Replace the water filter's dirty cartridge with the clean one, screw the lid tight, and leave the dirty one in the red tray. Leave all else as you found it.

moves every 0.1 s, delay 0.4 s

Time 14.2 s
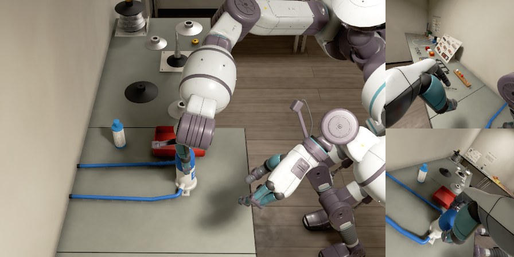C545 R492749472500600499501501600061t522518653i529599655m506598655e532678548 L531716417435573520530500595026t522474653i522409655m508445593e666722378

R499500501499551498500e470526538
R498499501499550499500e470521549
R499500501499550499500e471517557
R500498501499552499500e474509565
R500498501498553498500
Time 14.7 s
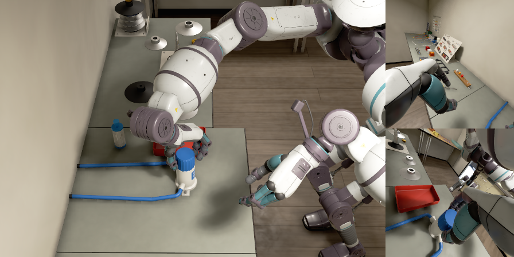C545 R492749471499600500584501554061t522518653i529599655m506598655e532683543 L531717417435573521530500595026t522474653i522409655m508445593e666721378

R499497501498555499500
R500498501498557499500t500502500i500498500m500498500
R501498500497558499500t500505500i500495500m500495500e502464563
R501498500497552499500m500495500
R501498501497532499500t500499500i501495500m500495500
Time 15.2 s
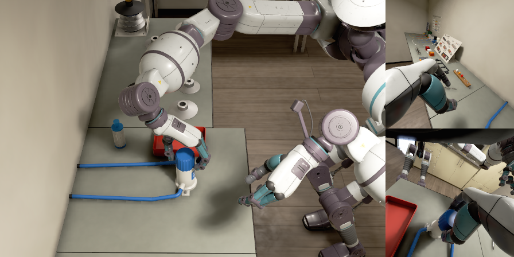C545 R491749472499600501594501466061t522518653i529599655m506598655e519689572 L531716417435573521530500595026t522474653i522409655m508445593e666721378

R500499500498512500500i501500500m500495500
R499501499499503500500m500495500
R498500500499501500500t500507500i500496500m500499500
Rt501519498i499488498m500496498
R500499501499495500500t502529494i499481496m500492497
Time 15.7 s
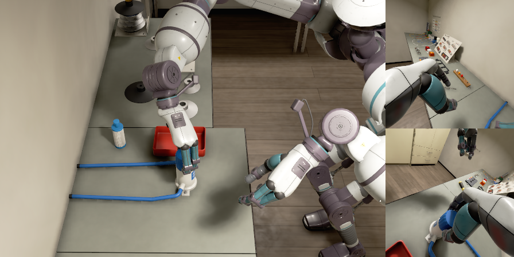C545 R492749472500600501533500406053t521520653i530594655m506593655e521672597 L531716418435573521530500595026t522474653i522409655m508445593e666721378

R500499500500477501500t502530494i499481496m500490497
R500499499500458501500t502530493i500479495m500488497
R499499499500449500500
R500500499501447500500
R500500499501447501500
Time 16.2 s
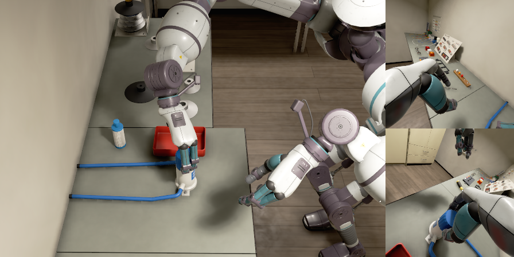C545 R491749472500600499533499406049t521522653i530592655m506591654e520673598 L531716418435573521530500595026t522474653i522409655m508445593e666721378

R500500499501446501500
R500500499501446501500e517517433
R500500499502449501500
R500501499502458501500e523491451
R501501498502466502500e526469458
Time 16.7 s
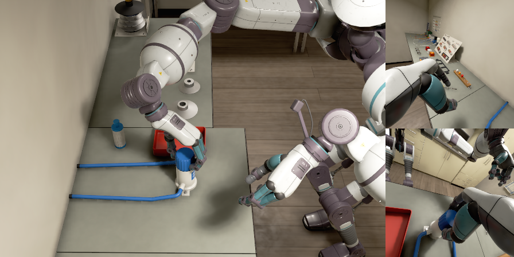C545 R491749472500600498593500463048t522523653i530592654m506590655e518690575 L531716417435573520530500595026t522474653i522409655m508445593e667721378

R501500499502470502500e528463465 Le499505499
R500500499501467502500e528466468
R500501499501459502500e524471476
R500501500500452502500t499530493e512479491
R500501500500448501500e498490508
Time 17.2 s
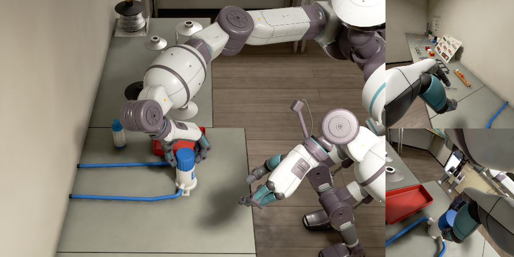C545 R492748472501600498591500543048t523522653i530592654m506590655e528689548 L531717418435573520530500595026t522474653i522409655m508445593e667720378

R500501499500447501500e488497523
R500501499500446502500e481503533
R501500499499446502500e475512539
R501500499499447502500e475514542
R500500499499447502500e479507546
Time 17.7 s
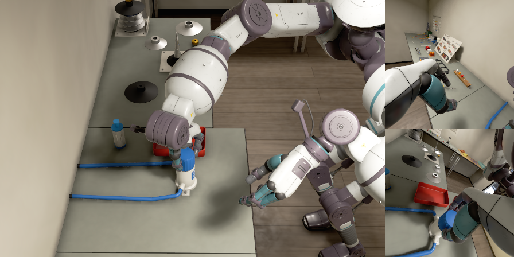C545 R491748472501600499537500593048t522522653i530592654m506590654e536677541 L531716417435573521530500595026t522474653i522409655m508445593e666721378

R501500499499446501500e487489545
R501499499499446501500
R501500499499447501500
R501499500498447500500e487502556
R501499500498446500500
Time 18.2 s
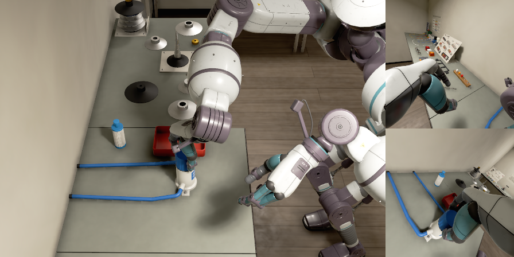C545 R491748472500600500445500584048t521522653i530592654m505590654e525681560 L531717418435573521530500595026t522474653i522409655m508445593e667721378

R501499500498446500500
R501499500499446500500
R501499500498455500500
R501499501498474500500
hold
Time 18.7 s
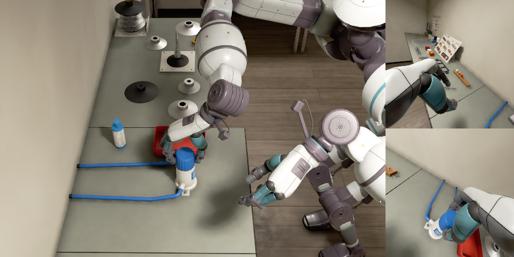C545 R491748472500600501400500503048t520522653i530592654m505590655e519678586 L531717418435573521530500595026t522474653i522409655m508445593e667721378

hold
hold
Rt501518497i500487498m501493498
Rt500503500i500498500m500499500
Rt500499500i500501500m500501500
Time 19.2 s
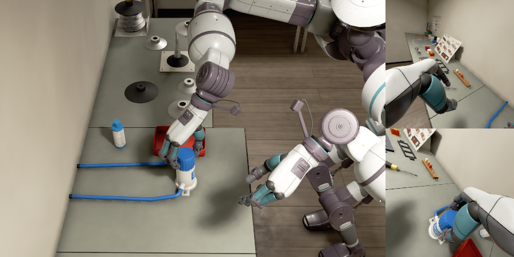C545 R491748472500600500417500444048t520522653i530592654m505590655e517684603 L531716417435573521530500595026t522474653i522409655m508445593e667721378

hold
R500499500500501500500t500499500
R500499500500504500500i500500499m500501500
R500500500500522500500t500496500i500503500m500504500e500499483
R500501500500542499500t501496500i500506500m500507500
R501501499500554499500t501497500i499506501m500505500
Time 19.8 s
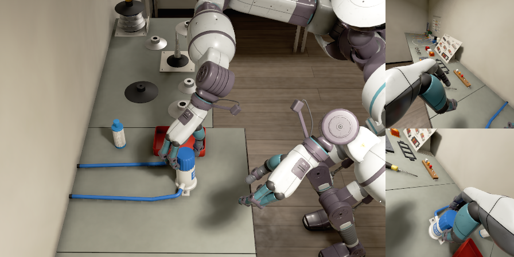C545 R491748472500600499417500445052t520520653i530594655m505592655e517684603 L531716417435573521530500595026t522474653i522409655m508445593e667721378

R500501499501557500500t501500500i499502500
R500500499502558500500i500499500e512493437
R500500499502558500500i500498500e517489435
R500500499502558500500
R500499499502557500500
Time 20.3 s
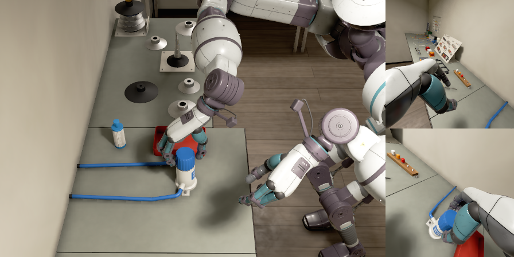C545 R491748472501600498400501492062t521516653i530599655m505598655e517682591 L531716418435573520530500595026t522474653i522409655m508445593e667721378

R501502500502557499500e518503449
R500501500502557499500e526485450 Le499505499
R500499500501558499500t500501500e530478452
R501498499501558499500e528487458
R500498500501558499500e521497466
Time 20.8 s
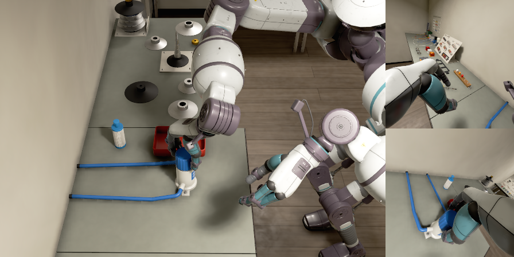C545 R491748472500600498442502582061t521517653i530598655m505599655e524682562 L531716417435573520530500595026t522474653i522409655m508445593e667720378

R499499500500557499500e508507481
R498499500500554499500e492518502
R499500500500552499500e477527522
R499500501500551499500e470527539
R499500502499550498500e468524551
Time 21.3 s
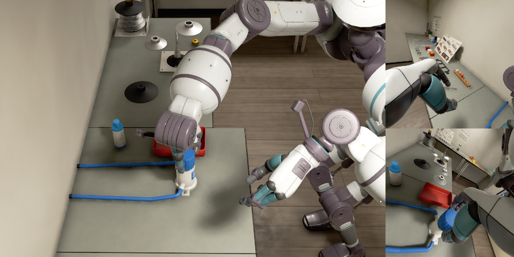C545 R492748472500600499541501591060t521518653i530598655m505599655e536676541 L531716417435573520530500595026t522474653i522409655m508445593e666721378

R499499501499550498500e471519558
R499499501499552499500
R500499500499553499500
R500498501498555499500
R500499501497557499500t500502500i500498500m500497500
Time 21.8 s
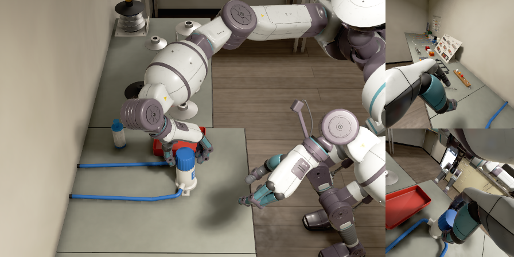C545 R491748472499600500598501521060t521518653i530598655m505599655e526687553 L531717417435573521530500595026t522474653i522409655m508445593e667721378

R500499501497558499500t500505500i500495500m500494500
R501499501497552499500i500495500
R501498500497532499500t500504500i500494500m500494500
R501499500498512500500t500499500i500499500m500494500
R499501499499503500500t501505499i500496499m500497499
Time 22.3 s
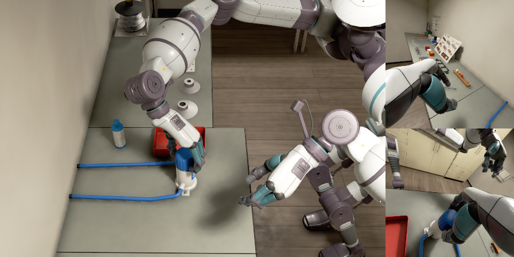C545 R491748472499600502572502431059t521518653i530598655m505598655e518682585 L531716418435573521530500595026t522474653i522409655m508445593e667721378

Rt502518497i500489498m501495498
Rt503530494i500483496m501493497
R500499500499496500500t502531493i499481496m501492497
R500499500500477500500t502531493i499479496m500490497
R500500499500458500500m500489497
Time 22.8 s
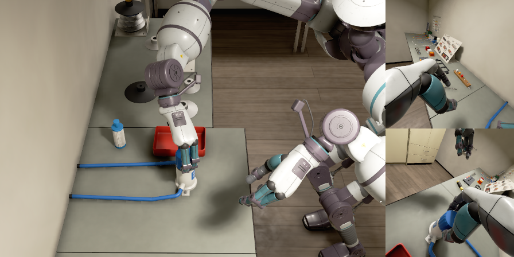C545 R492748472500600500531500405052t521520653i530593655m505591655e521670597 L531716417435573521530500595026t522474653i522409655m508445593e667721378

R499500499500448500500i499479495
R500500499500447500500e500529440
R500500499501447501500
R500500499501446501500e511523433
R500500499501446501500e515525435
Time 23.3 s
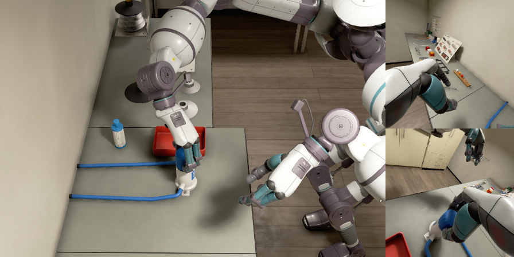C545 R491748472500600499558500418048t521523653i530592655m505590654e518680592 L531716418435573520530500595026t522474653i522409655m508445593e667721378

R500501499502449501500 Le499503500
R501501499502458501500e523489451
R501501498502467501500e527469461
R501501499501472502500e527463467 Le500503501
R500501499501470502500e528466468
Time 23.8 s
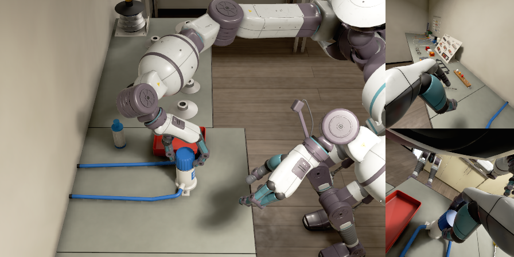C545 R491748472500600497600500501048t522523653i530593655m505590654e521693562 L531716417435573520530500595026t522474653i522409655m508445593e667720378

R500501499501461501500e526472474
R500501500501453501500e515480488
R500501500501449502500e501488506
R500501500500447502500e489494522
R500501500500446501500e481503531
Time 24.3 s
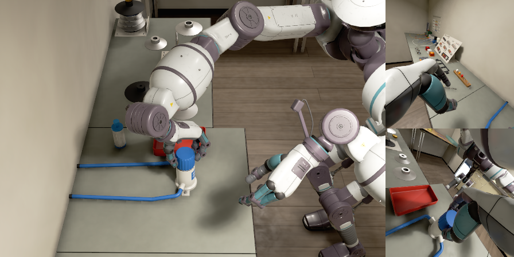C545 R491748472501600498580501560048t522523653i530592654m505590654e533682542 L531716418435573520530500595026t522474653i522409655m508445593e666721378

R500501500500446501500t500531493m501491498e476511538
R501501499500447502500e474518543
R500500500499447502500e477511544
R500500500499447501500e487489545
R501500500499446501500
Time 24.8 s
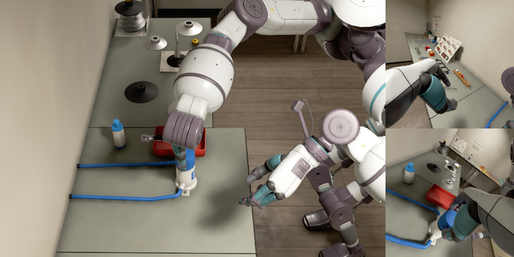C545 R491748472501600499503501600048t522523653i530592654m505590654e533677547 L531716417435573521530500595026t522474653i522409655m508445593e666721378

R501500500499446501500
R501500501499446501500e487500556
R501500501499447501500 Le498504500
R500500501498447500500
R500500501498446500500
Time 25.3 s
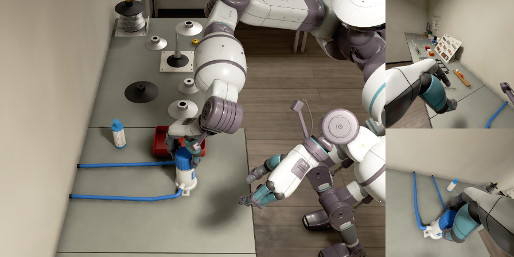C545 R491748472500600500420500560048t521523653i530592654m505590655e524677568 L531716418435573521530500595026t522474653i522409655m508445593e667721378

R500499501498451500500
R500499501498470500500
R500499500499489500500
hold
hold
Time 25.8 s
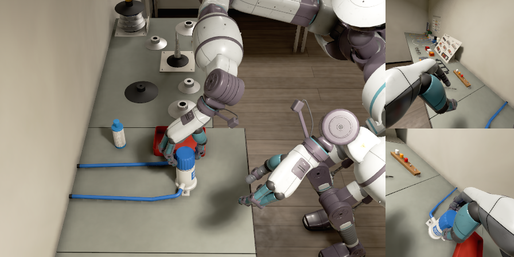C545 R491747472500600501405500469048t521523653i530592654m505590655e518680596 L531716417435573521530500595026t522474653i522409655m508445593e666722378

Rt500522496i500486498m501493498
Rt500506499i500496499m500498499
Rt500499500i500501500m500501500
hold
R500500501m500501500
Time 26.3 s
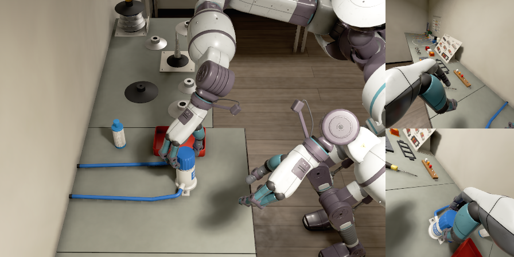C545 R491747472500600500417500445048t521523653i530592654m505590655e517683603 L531716417435573521530500595026t522474653i522409655m508445593e666722378

R500500501499504500500t500499500i500501500m500501500
R500500501500522500500t500497500i500503500m500503500e500499484
R500500500500542500500t500495500i499506500m500506500
R501501498500554500500t500497500
R501501498501557500500t500499500i500502500
R501501499502558499500i500499500e512493438
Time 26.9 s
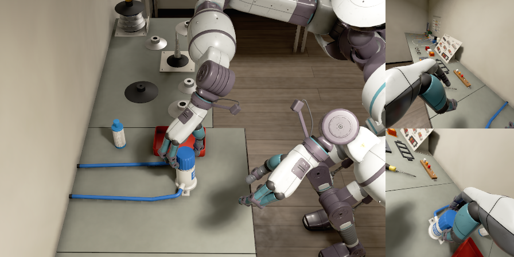C545 R491747472500600499414500450053t521520653i530595655m505593655e517683603 L531716418435573521530500595026t522474653i522409655m508445593e666722378

R500501500502558499500t500501500i500498500e516491438
R500500500502558500500
R500498499502557500500
R501501499502557499500e519501448
R500502500502557499500e527484449
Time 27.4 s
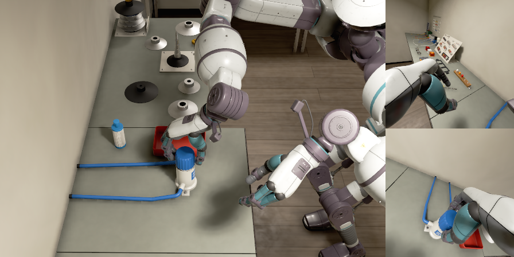C545 R491748472501600498410502543061t521517653i530599655m505598655e520680579 L531717417435573520530500595026t522474653i522409655m508445593e666721378

R501499500502558499500e531479452
R501498500501558499500e527488458
R500498499501558499500e521498467
R499499499500557499500e509507481
R499499499500554499500e493517502
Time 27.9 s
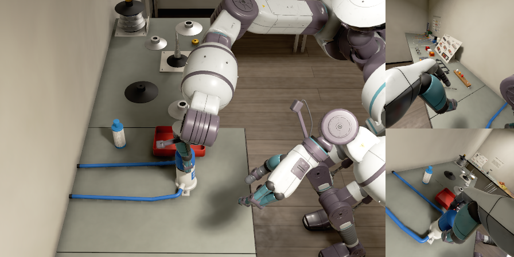C545 R491748472500600499490501600060t521518653i530598655m505598655e529679553 L531717417435573520530500595026t522474653i522409655m508445593e666721378

R499500501500552499500e477526524
R499500501500550499500e471527540
R499500502499550498500e468524550
R500499501499551498500e470518558
R500498501499552498500
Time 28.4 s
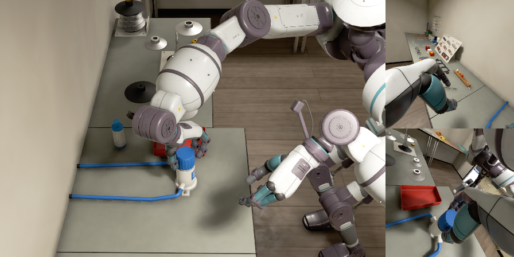C545 R492747472499600500579501561060t521518653i530598655m505598655e536679540 L531717417435573521530500595026t522474653i522409655m508445593e667721378

R500498500498553499500
R500498500498555499500
R501499501498556499500t500502500i500498500m501497500
R501498501497557499500t500505500i500495500m501494500
R501498501497553499500
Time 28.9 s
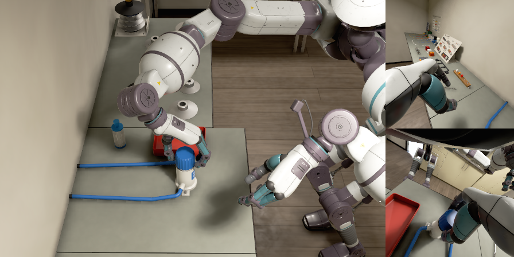C545 R491748472499600501597501475060t521518653i530598655m505598655e521688565 L531717418435573521530500595026t522474653i522409655m508445593e667721378

R501498500497533499500t500505500i500495500m500494500
R500499500t500499500i500499500m500499500
R499501499499502500500t501511498i500493499m500495498
Rt503524495i500487497m500493497
Rt503532493i500482496m500490497
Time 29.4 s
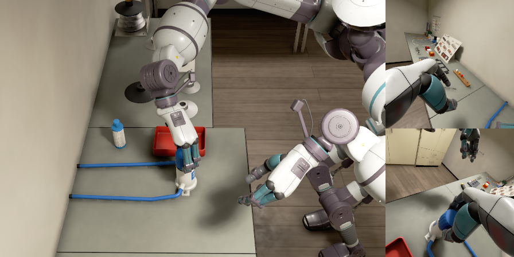C545 R491747472500600501535501406053t521521653i530595655m506594655e521673595 L531716418435573521530500595026t522474653i522409655m508445593e667721378

R500500500499496500500
R499500500500477500500t502531493i499480496m500489498
R499500500500458501500
R499500499500449500500e493537453
R500500499500447500500m501489497
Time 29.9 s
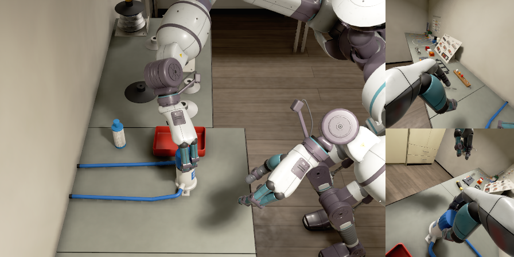C545 R491747472500600500531500405048t522524653i530593654m506592654e522670598 L531716418435573521530500595026t522474653i522409655m508445593e667721378

R500500499501446501500
R500500499501446501500e510525432
R500501499502447501500e515525433
R500501499502449501500 Le498505500
R501501499502458501500e523490452
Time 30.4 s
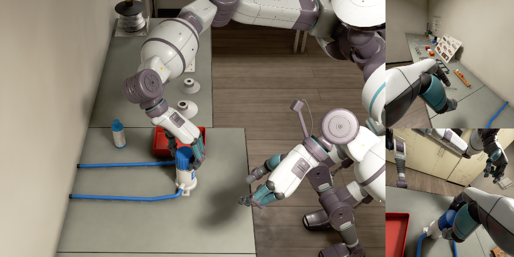C545 R491747472500600498589499454048t522524653i530593654m505592655e518685581 L531717417435573520530500595026t522474653i522409655m508445593e667721378

R502502499502467501500e526469462
R501501499502472502500e528464466
R501501500501470502500e528465469
R501501500501461502500e525470475
R501502500501453502500e515479489
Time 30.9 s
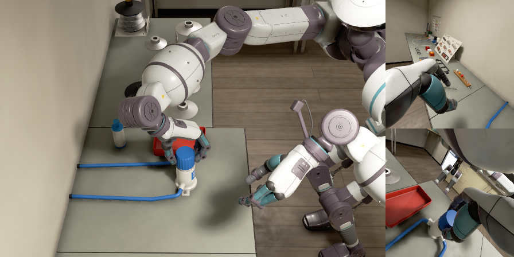C545 R491747472501600498593500537048t522524653i530593654m506591655e525692552 L531717417435573520530500595026t522474653i522409655m508445593e666721378

R501502501501449501500e501488507 Le498504500
R501502501500447501500e488495522
R501502500500446501500e481502533
R501501500500446502500e475512540
R501501500500446502500e473518544
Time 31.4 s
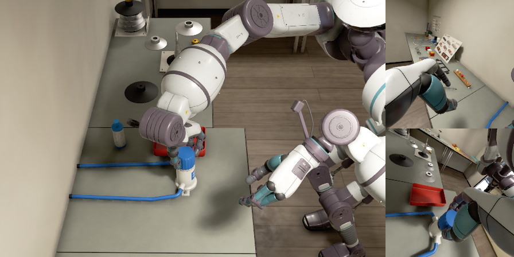C545 R491747472501600499549501587048t522523653i530592654m506591654e537677539 L531717417435573521530500595026t522474653i522409655m508445593e667721378

R500501501499447501500e477510546
R500500501499447501500e487488546
R501500501499447501500t500531492m501491497
R501501501499446501500
R500500501499446500500e487500557
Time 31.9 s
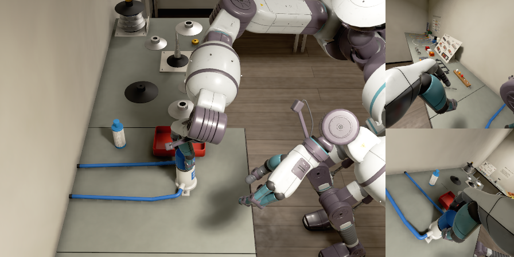C545 R491747472500600500456500590048t522523653i530592654m506590654e528680555 L531717417435573521530500595026t522474653i522409655m508445593e666721378

R500500501499447500500
R500500502499447500500
R500500502499447500500
R500499502498452500500
R500497502498469500500
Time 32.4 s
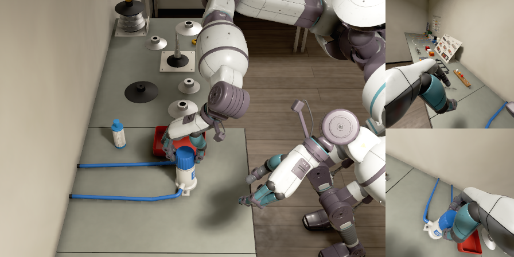C545 R491747472500600500401500516048t521523653i530592654m506591654e521675579 L531716417435573521530500595026t522474653i522409655m508445593e666721378

R500494501
hold
hold
hold
hold
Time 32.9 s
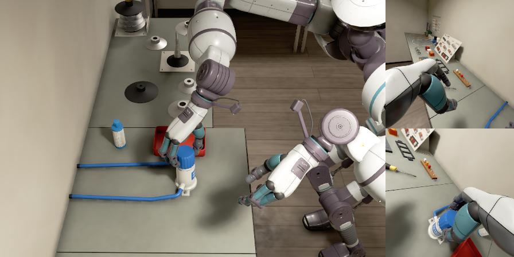C545 R491746472500600500417500445048t521523653i530592654m506591654e517682603 L531716418435573521530500595026t522474653i522409655m508445593e667721378

R499497500 L497502505e491511499
R500494500t504531493 L495504510e481521499
R500493500 L493506512e475528500
R500493500 L493506513500501500500e474528502
R500485500 L488510523e462532504
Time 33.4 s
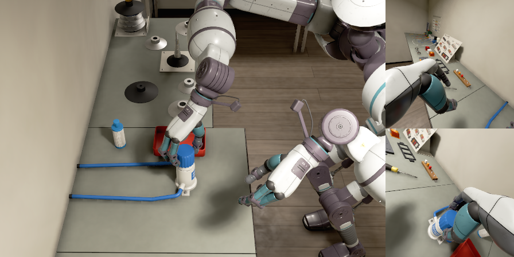C545 R491745472500600499417500445048t520524653i530592654m506592654e517682604 L531716418435573520530500595026t522474653i522409655m508445593e666721378

R500475501 L481515535500501500500
R498471512499500498500 L476517544500501500500e438534511
R497477529498501495500 L475519547e438528515
R498482545498501495500 L475518548500502500500e441526519
R500483553497501498500 L475518548e442526522
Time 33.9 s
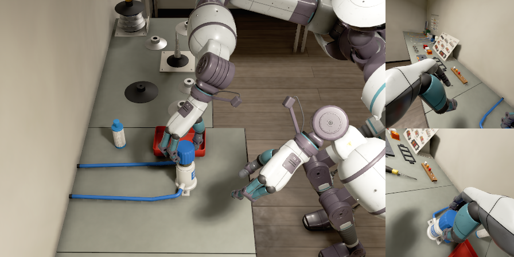C545 R492740472500600499417500445048t520523653i530592654m506592654e518681604 L526720427435573521531500595026t522474653i522409655m508445593e653734379

R501486556496501501500e512499560 L476518546500502500500e446524524
R502488557496501504500t505531492e516500562 L477518545e449521526
R502490557496501508500e519503563 L480515539500501500500e458516524
R502491557495502511500e522507563 L484512530500501500500
R501492556494502514500e526510564 L491507517
